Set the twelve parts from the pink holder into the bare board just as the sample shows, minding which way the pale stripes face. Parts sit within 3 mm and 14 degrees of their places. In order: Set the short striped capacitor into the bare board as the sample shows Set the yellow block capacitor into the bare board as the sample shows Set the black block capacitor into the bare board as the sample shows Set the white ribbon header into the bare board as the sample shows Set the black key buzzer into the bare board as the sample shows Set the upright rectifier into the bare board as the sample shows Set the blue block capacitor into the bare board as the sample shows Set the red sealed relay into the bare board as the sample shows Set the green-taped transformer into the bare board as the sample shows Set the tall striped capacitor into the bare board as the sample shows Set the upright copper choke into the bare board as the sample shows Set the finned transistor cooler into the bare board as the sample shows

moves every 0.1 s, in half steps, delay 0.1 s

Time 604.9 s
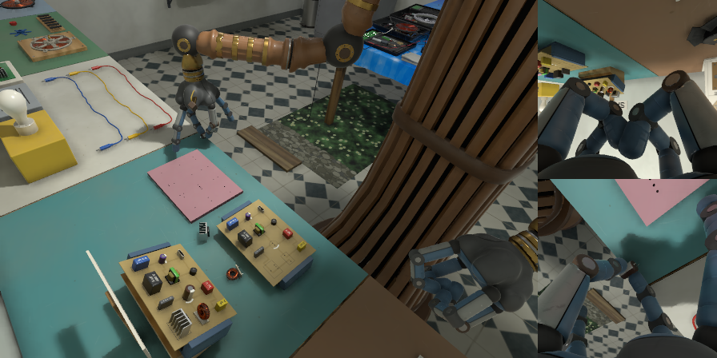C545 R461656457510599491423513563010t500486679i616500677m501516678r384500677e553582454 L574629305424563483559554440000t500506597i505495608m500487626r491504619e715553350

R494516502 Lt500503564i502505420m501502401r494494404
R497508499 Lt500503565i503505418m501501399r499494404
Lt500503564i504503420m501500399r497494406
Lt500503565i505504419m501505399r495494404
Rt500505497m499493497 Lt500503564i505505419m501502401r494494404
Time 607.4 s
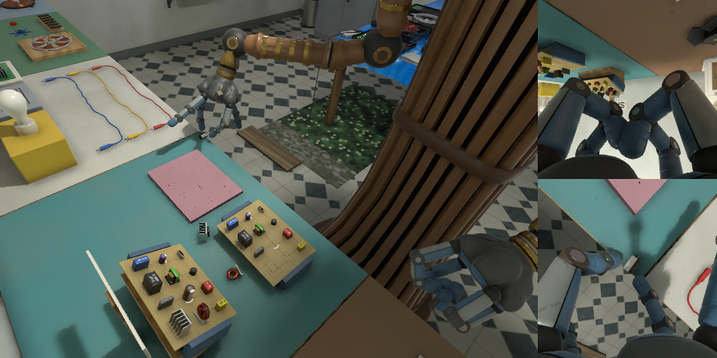C545 R463656461465588467430499571031t500475679i645500659m500525679r354500657e584583461 L574629305424563483559554440000t500506597i505495608m500487626r491504619e714553350

R512506508475506525500 Lt500503565i501503419m501500399r495494404
R509506505478504521500 Lt500503564i503505418r500494404
R507506506485502517500 Lt500503565i504505421m501504399r497494406
R504506505489502511500 Lt500503564i506503420m501502401r496494404
R501506502493502505500 Lt500503565i500504421m501501399r494494404
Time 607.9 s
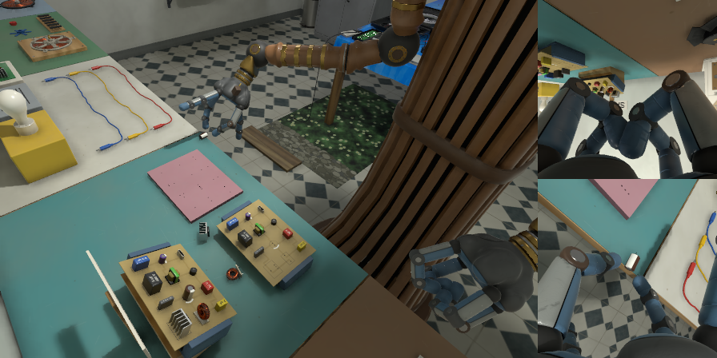C545 R466656462447570452432499574031t500475679i645500659m500525679r354500657e594581462 L574629305424563483559554440000t500506597i505495608m500487626r491504619e714553350

Lt500503564i503505419m501499399r499494404
Lt500503565i502504419m501504399r497494406
R499504498 Lt500503564i504505421m501502401r495494404
R499506498497500503500 Lt500503565i503504422m501500399r500494404
R498510501489498511500 Lt500503564i504503420r497494406
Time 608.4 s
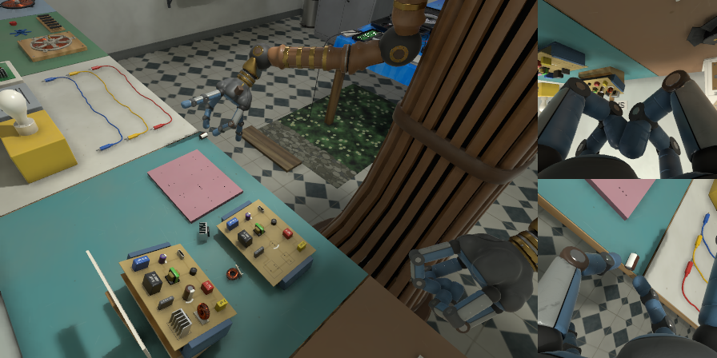C545 R467656462445567450433500574031t500475679i645500659m500525679r354500657e595581462 L574629305424563483559554440000t500506597i505495608m500487626r491504619e714553350

R497514503479496519500 Lt500503565i500504421m501504399r495494404
R496516506475494523500 Lt500503564i502504419m501502401r494494404
R494518507472494526500 Lt500503565i504505421m501500399r498494406
R494520507470494529500 Lt500503564i503504422r496494406
R496520506471496531500 Lt500503565i505504420m501505399r495494404
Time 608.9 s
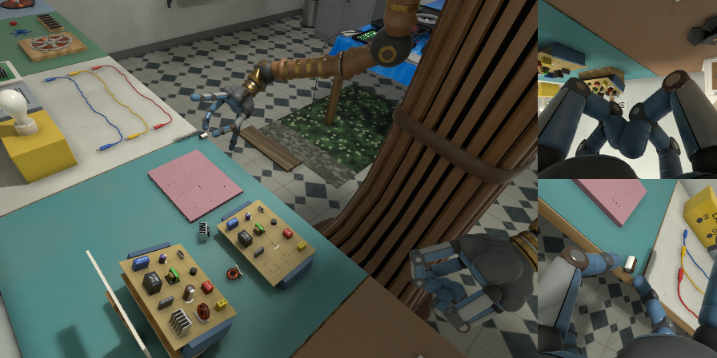C545 R466658463436542435429502571031t500475679i645500659m500525679r354500657e589582462 L574629305424563483559554440000t500506597i505495607m500487626r491504619e714553350

R495518504472496528500 Lt500503564i502505421m501502401r499494404
R495518504474496527500 Lt500503565i503505419m501500399r497494406
R494518502477496524500 Lt500503564i502504419r495494404
R491516499481496518500 Lt500503565i504504421m501504399r500494404
R485512489487498511500 Lt500503564i503504422m501502401r497494406
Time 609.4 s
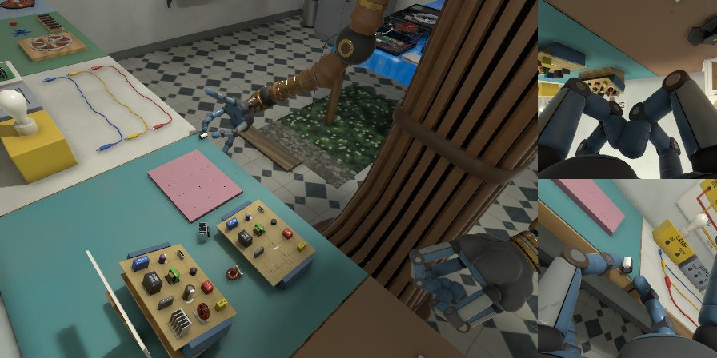C545 R465660464432506427427500568031t500475679i645500659m500525679r354500657e565583463 L574629305424563483559554440000t500507597i505495607m500487626r491504619e714553350

R480510482495498504500 Lt500503565i504503420m501500399r496494404
R486510486 Lt500503564i500504421r494494405
Li502504419m501504399r499494404
Li504505421m501502401r497494406
Li503504422m501500399r495494404
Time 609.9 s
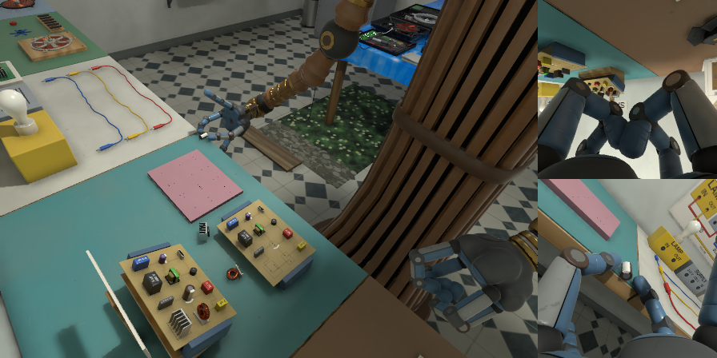C545 R462661461432500426426500568031t500475679i645500659m500525679r354500657e553581466 L574629305424563483559554440000t500507597i505495608m500487626r491504619e714553350

Li505504420m501499399r500494404
R498506501500500500500 Lt500506568i502505421m501504399r497494406
R498506501t500505500m500494500 Lt500505566i503505419m501502401r495494404
Lt500505567i502504419m501500399r500494404
Rt500505500m500494499 Lt500505566i504504421r497494406
Rt500505500m500494499 Lt500505567i503503422m501504399
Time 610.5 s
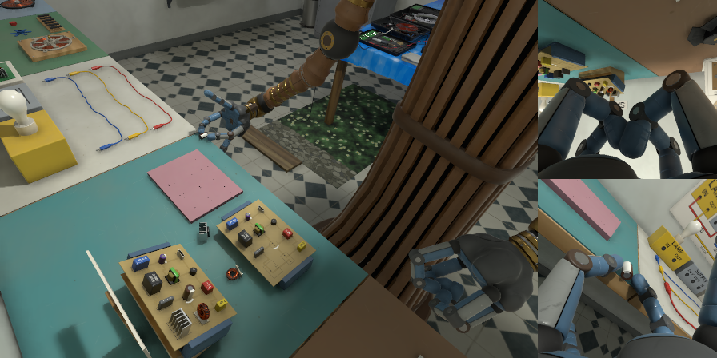C545 R463661461432500426426500568022t500479679i645500659m500521679r354500657e553581466 L574629305424563483559554440000t500507597i505495607m500487626r491504619e714553350

Rt500505500m500494500 Lt500505566i504503420m501502401r495494405
Rt500505500 Lt500505567i500504421m501500399r499494404
Rt500501499m500498498 Lt500504566i502504419m501499399r497494406
Rt500504497i499500501m500493495r503500503 Lt500503565i506503420m501504399r495494404
Rt500507495i494500505m500489492r507500506 Lt500505567i501504421m501502401r500494404
